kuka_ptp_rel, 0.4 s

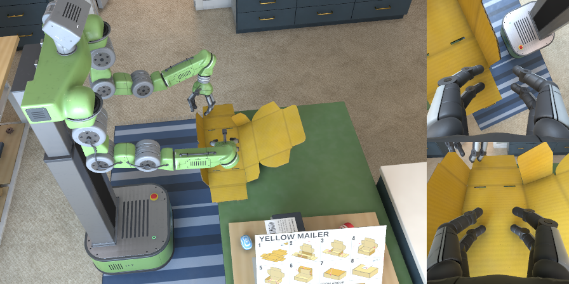R joints -1 -2 69 18 83 -104 30, 547 0 830, 1 76 -65, 100 -1 1, 51, tips 19 -34 147, 18 33 147, -18 32 147, -18 -32 146. L joints 14 -11 69 46 92 -164 41, 457 222 834, -18 -32 -93, -89 45 2, 49, tips 18 33 147, 18 -32 146, -18 -33 147, -18 33 147. Torso joints 660. Base. Camera 471 -1213 2350, 1 63 -78, 100 -8 -5

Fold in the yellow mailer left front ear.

R: GRIP(50.7)
R: SET_middle({middle_x 0.0, middle_y 2.2, middle_z 0.0})
R: SET_ring({ring_x 0.0, ring_y -1.0, ring_z 0.0})
L: PTP_REL {A1 -2.27, A2 -0.69, A3 -0.09, A4 1.02, A5 -1.19, A6 1.88, A7 0.68}
L: GRIP(49.8)
